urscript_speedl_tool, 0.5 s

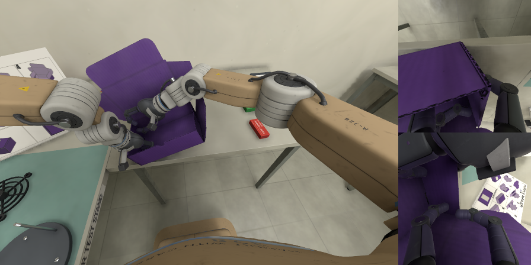R -248 382 352, -82 56 -3, -56 -82 -7, 15, tips 0 -39 145, 0 -8 123. L -217 461 298, 2 93 36, -99 7 -12, 6, tips 0 15 129, 0 -8 127. Base. Head -9 50. Camera 1273, 0 77 64, 100 0 0

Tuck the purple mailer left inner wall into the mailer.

speedl(in_tool([0.000, -0.001, 0.003, 0.00, 0.00, 0.00]), a=5) # right
rq_move(254) # right
set_thumb([0.000, 0.041, -0.010]) # right
set_index([0.000, -0.009, -0.005]) # right
speedl(in_tool([0.000, 0.002, 0.002, 0.00, 0.00, 0.00]), a=5) # left
rq_move(255) # left
set_thumb([0.000, -0.004, -0.005]) # left
set_index([0.000, 0.007, -0.006]) # left
set_base([0.000, 0.000, 0.000])
set_head([0.00, 0.00])
